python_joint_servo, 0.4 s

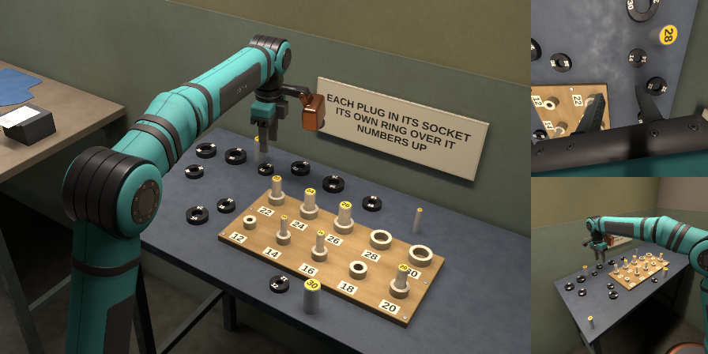R joints -5 16 78 0 86 87, 818 64 110, 0 0 -100, 99 14 0, 48. Camera -194 -516 830, 71 41 -58, 50 -86 0
arm.servo_j([-0.086, 0.278, 1.361, -0.004, 1.499, 1.514])
arm.gripper.move(0.048)

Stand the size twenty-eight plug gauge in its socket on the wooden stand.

arm.servo_j([-0.154, 0.428, 1.177, -0.002, 1.534, 1.832])
